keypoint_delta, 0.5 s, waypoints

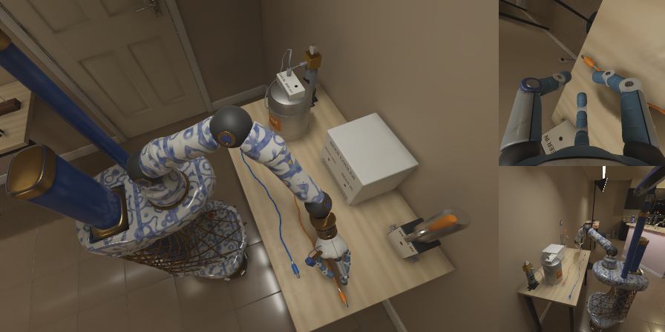R 185 843 72, 26 70 -66, -15 71 69, 38, tips 0 -27 147, 23 13 146, -23 13 147. Base. Camera 1760, -10 87 48, 99 11 0

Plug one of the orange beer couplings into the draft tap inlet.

R517579450495489489489499490t500500499i500500500m499500500 B500500500
